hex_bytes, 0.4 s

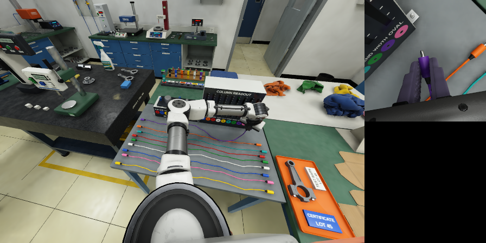R 401 577 469, 27 91 32, 73 2 -68, 14. Base. Camera 676, 0 74 67, 100 0 0

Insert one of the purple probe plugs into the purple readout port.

74F72E8119777FD4D9FFF800800800
